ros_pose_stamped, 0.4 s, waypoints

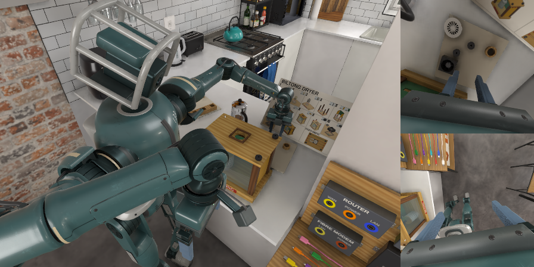R 357 -207 439, 0 0 -100, 0 -100 0, 110. L 377 543 135, -1 0 -100, 100 6 -1, 38. Base. Camera 470 -428 899, -36 67 -65, 89 46 0
right_pose: {position: {x: 0.3571, y: -0.2071, z: 0.4388}, orientation: {x: -1.000, y: 0.000, z: 0.000, w: 0.001}}
right_gripper: {position: 0.1100}
left_pose: {position: {x: 0.3774, y: 0.5426, z: 0.1350}, orientation: {x: -0.685, y: -0.729, z: 0.004, w: 0.001}}
left_gripper: {position: 0.0384}
base: {forward: 0.0000, left: 0.0000, turn_left: 0.000}

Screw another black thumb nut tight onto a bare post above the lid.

right_pose: {position: {x: 0.3572, y: -0.2070, z: 0.4388}, orientation: {x: -1.000, y: 0.000, z: 0.000, w: 0.000}}
left_pose: {position: {x: 0.3712, y: 0.6040, z: 0.0472}, orientation: {x: -0.490, y: -0.872, z: 0.002, w: -0.001}}
